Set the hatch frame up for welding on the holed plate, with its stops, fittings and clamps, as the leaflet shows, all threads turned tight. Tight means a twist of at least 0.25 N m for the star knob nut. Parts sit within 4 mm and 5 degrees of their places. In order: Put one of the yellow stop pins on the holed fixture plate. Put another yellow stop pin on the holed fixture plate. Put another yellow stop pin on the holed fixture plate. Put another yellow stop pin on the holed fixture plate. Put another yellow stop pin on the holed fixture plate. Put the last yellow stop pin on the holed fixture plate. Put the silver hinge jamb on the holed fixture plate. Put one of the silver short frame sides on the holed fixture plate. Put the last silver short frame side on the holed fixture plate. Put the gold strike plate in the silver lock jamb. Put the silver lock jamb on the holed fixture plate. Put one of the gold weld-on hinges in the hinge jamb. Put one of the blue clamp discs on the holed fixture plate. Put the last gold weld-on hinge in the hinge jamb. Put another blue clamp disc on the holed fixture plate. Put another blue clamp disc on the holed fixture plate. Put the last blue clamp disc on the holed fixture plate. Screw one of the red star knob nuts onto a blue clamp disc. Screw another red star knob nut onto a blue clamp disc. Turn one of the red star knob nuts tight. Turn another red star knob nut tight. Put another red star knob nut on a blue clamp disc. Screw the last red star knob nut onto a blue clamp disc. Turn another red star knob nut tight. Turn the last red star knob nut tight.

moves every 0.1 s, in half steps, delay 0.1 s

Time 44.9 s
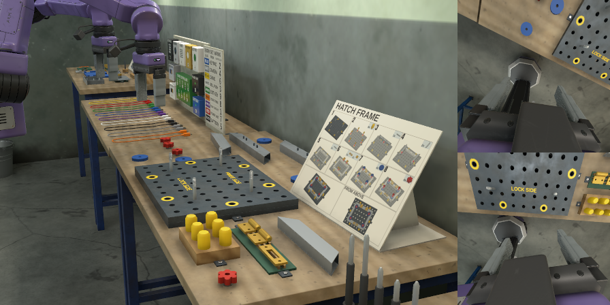C517 R448575613500600500558500418094e370490622 L402570692500600500558500418094e332514739

hold
B500500498
B500500492
B500500482
B500500472
R500500497 B500500464
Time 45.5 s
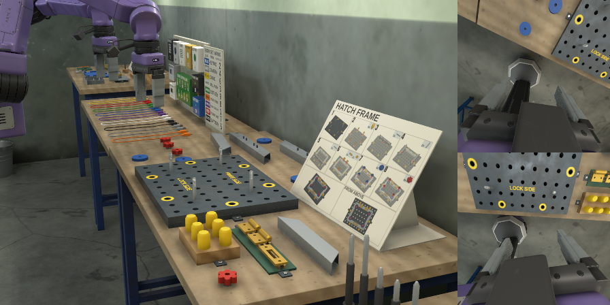C517 R447575610500600500556500417094e369490620 L402570690500600500556500417094e333514738

R499500496 B500500456
L500500497 B500500448
B500500440
R500500497 B500500434
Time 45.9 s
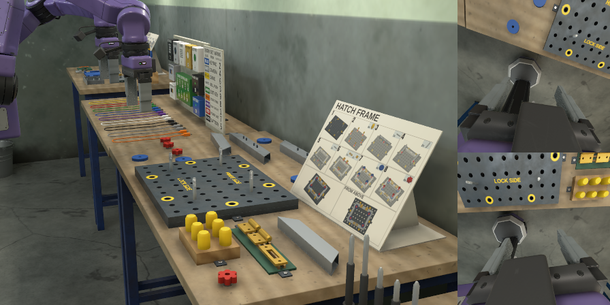C517 R440575591500600500544500410094e364490610 L407570676500600500544500410094e348514732

B500500429
R500500497 L500500497 B500500424
R499500499 B500500419
B500500415
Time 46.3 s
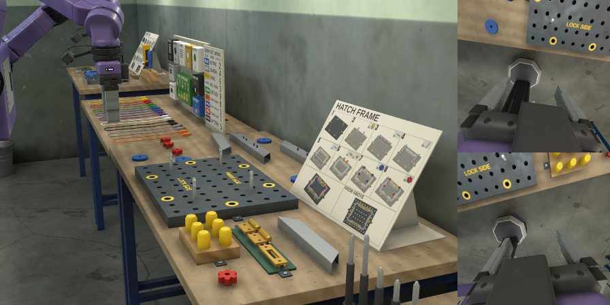C517 R426575564500600500524500403094e355490598 L411570654500600500524500403094e365514721

B500500413
B500500412
B500500412
B500500412
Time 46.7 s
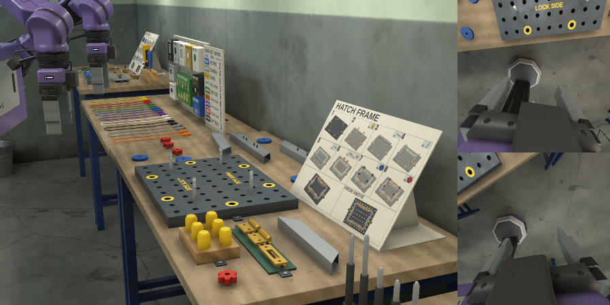C517 R402575537500600500500500400094e341490588 L410570628500600500500500400094e381514704

B500500413
B500500416
B500500419
B500500424
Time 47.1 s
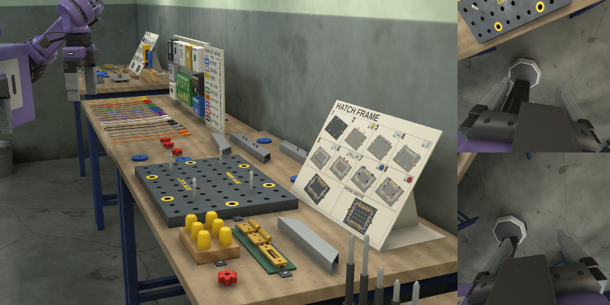C517 R376575519500600500479500402094e330490582 L403570606500600500479500402094e390514689

B500500428
B500500435
B500500441
B500500449
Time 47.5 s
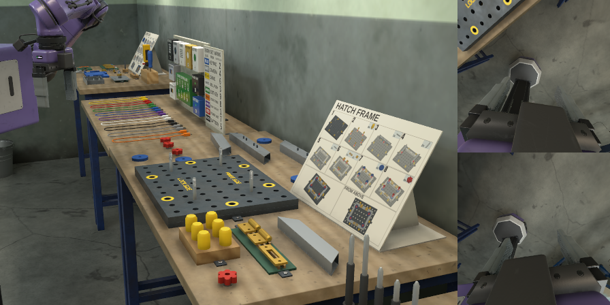C517 R345575506500600500457500410094e313490578 L391570585500600500457500410094e398514667

B500500457
B500500465
R503498503 L503500503 B500500474
B500500482
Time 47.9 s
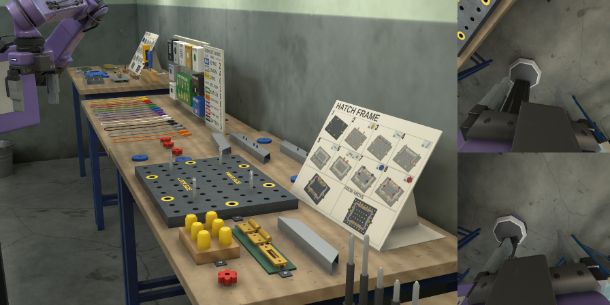C517 R329575503500600500448500415094e307490578 L384570576500600500448500415094e399514659

R504500502
R504500502 L503500503 B505500498
B515500501
L503500500 B528500500
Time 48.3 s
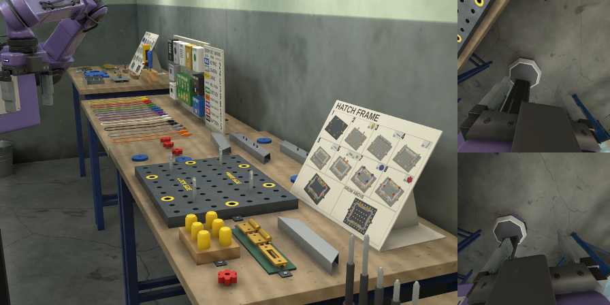C517 R325575502500600500445500417094e305490578 L382570574500600500445500417094e400514656

B541500500
B552500500
B560500500
B565500500
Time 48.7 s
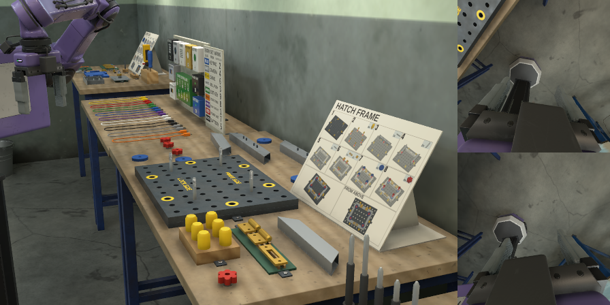C517 R338575494500600500445500417094e317490569 L394570566500600500445500417094e413514648

B568500500
B568500500
B565500500
B559500500
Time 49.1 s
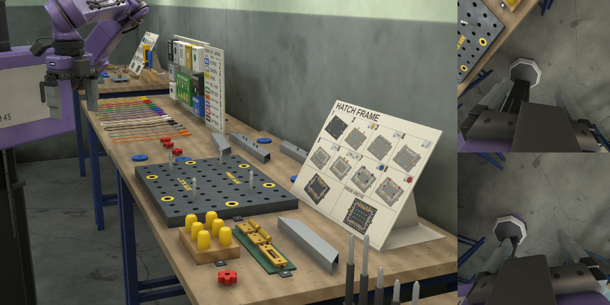C517 R361575479500600500445500417094e340490554 L417570551500600500445500417094e435514633

B551500500
B540500500
B528500500
B515500500
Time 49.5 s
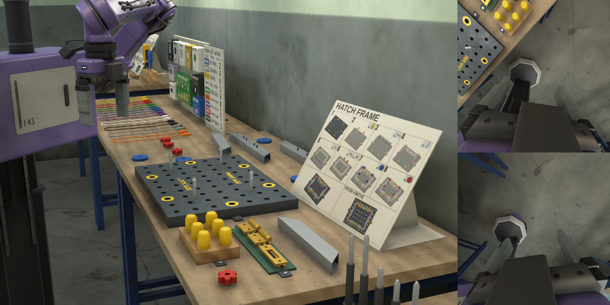C517 R381575466500600500445500417094e360490541 L437570538500600500445500417094e455514620

B505500503
B500500510
B499500521
R501498501 L503500503 B500500533
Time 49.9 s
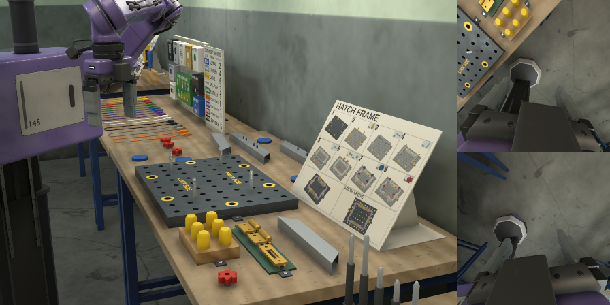C517 R384575465500600500446500416094e363490540 L439570538500600500446500416094e456514621

B500500545
R507500502 B500500554
L503500503 B500500562
R500498503 B500500569
